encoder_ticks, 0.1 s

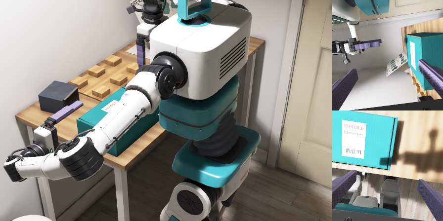R joints 98 30 -76 131 -73 98 -76, 278 -85 247, 0 1 -100, -2 -100 -1, 128. L joints -14 81 -17 92 -9 86 -31, 309 284 200, -1 -100 0, 0 0 -100, 128. Torso joints 369. Base. Camera -590 1180 1106, 44 -69 -57, -84 -54 0
3160,2393,1178,3538,1212,3162,1181,128,1885,2972,1855,3097,1947,3025,1699,128,369,0,0,2048

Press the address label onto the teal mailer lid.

done
